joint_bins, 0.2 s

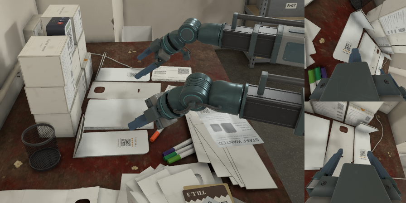R joints 25 44 65 -1 -43 -24, 670 -460 82, 66 -32 -68, -13 -94 32, 80. L joints -23 57 88 11 -45 58, 697 -135 78, 60 -39 -70, 39 -61 69, 0. Torso joints 515. Camera 689 524 621, -5 -82 -58, -100 6 0

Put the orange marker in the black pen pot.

128 128 128 128 128 128 255 131 133 133 150 107 132 89 128
